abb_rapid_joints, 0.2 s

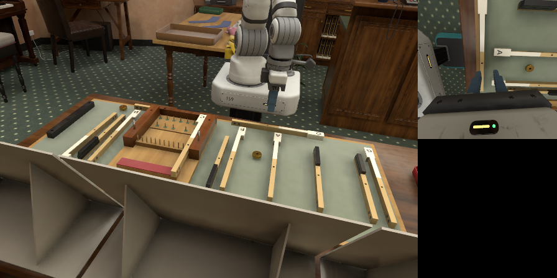R joints -21 7 137 -1 36 104, 370 120 114, 0 -1 -100, 99 13 0, 27. Torso joints 513. Base. Camera 1230 125 529, -81 -19 -55, -25 97 4
MoveAbsJ [-21.5,7.1,137.2,-0.8,35.8,104.4], vmax, fine, tool0;
g_MoveTo 27.0;
Set_torso [512.9];
Set_base [0.0,0.0,0.0];

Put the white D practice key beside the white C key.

MoveAbsJ [-25.0,9.7,140.2,0.1,30.3,113.6], vmax, fine, tool0;
